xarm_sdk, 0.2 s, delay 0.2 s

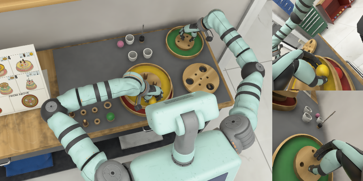R 661 -352 54, -1 -2 -100, 65 76 -3, 24, tips 12 21 105, 17 57 105, 3 58 105. L 397 -50 104, 0 0 -100, 1 100 0, 29, tips 13 -18 104, 20 -60 105, 5 -60 105. Base. Camera -42 256 1226, 40 -20 -89, -36 -93 5
right.set_servo_cartesian([661.3, -351.7, 54.4, -178.5, 0.2, 139.3])
right.set_gripper_position(250)
right.move_thumb(12.4, 21.2, 104.8)
right.move_index(17.5, 57.2, 105.0)
right.move_middle(3.4, 57.7, 104.9)
left.set_servo_cartesian([397.4, -50.0, 104.0, 179.8, 0.0, 179.2])
left.set_gripper_position(309)
left.move_thumb(12.7, -18.0, 104.2)
left.move_index(20.0, -60.2, 105.2)
left.move_middle(4.9, -59.6, 105.1)
base.move(0.0, 0.0, 0.0)

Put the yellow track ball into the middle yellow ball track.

right.set_servo_cartesian([661.1, -352.0, 54.3, -178.5, 0.2, 139.3])
right.set_gripper_position(252)
right.move_thumb(12.3, 21.2, 104.8)
right.move_index(16.9, 57.3, 105.0)
right.move_middle(3.4, 57.8, 104.9)
left.set_servo_cartesian([397.6, -49.0, 98.0, 179.9, 0.1, 179.3])
left.set_gripper_position(151)
left.move_thumb(13.0, -25.5, 102.8)
left.move_index(19.4, -56.4, 104.6)
left.move_middle(4.9, -55.8, 104.0)
